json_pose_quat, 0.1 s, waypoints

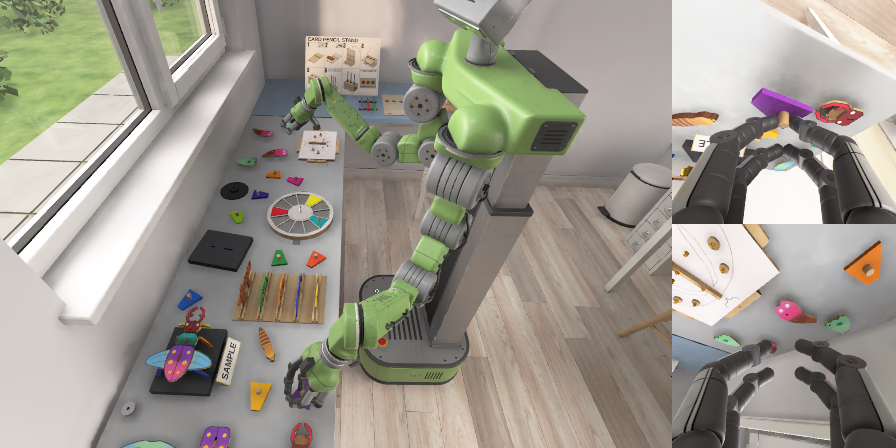R 530 -459 159, 50 -40 -77, 61 79 -1, 24, tips 18 -20 146, 18 20 147, -18 20 147, -18 -20 147. L 429 531 60, 50 18 -85, -33 94 0, 8, tips 18 11 147, 18 -13 146, -18 -7 145, -18 6 145. Base. Camera 355 803 840, -1 -72 -70, -100 0 2
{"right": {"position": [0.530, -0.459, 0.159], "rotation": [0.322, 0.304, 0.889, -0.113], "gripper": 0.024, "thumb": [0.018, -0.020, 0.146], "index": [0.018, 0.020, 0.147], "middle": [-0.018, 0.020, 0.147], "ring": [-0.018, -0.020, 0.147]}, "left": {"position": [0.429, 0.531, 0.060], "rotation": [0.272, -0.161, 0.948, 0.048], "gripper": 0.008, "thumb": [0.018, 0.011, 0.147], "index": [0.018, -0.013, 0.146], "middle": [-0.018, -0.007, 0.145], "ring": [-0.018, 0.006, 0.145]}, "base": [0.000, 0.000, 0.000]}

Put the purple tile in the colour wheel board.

{"right": {"position": [0.531, -0.460, 0.159], "rotation": [0.325, 0.302, 0.889, -0.117], "thumb": [0.018, -0.020, 0.147]}, "left": {"position": [0.434, 0.526, 0.113], "rotation": [0.270, -0.166, 0.947, 0.048], "gripper": 0.000, "thumb": [0.018, 0.007, 0.145], "index": [0.018, -0.007, 0.144], "middle": [-0.018, -0.006, 0.144], "ring": [-0.018, 0.005, 0.144]}}
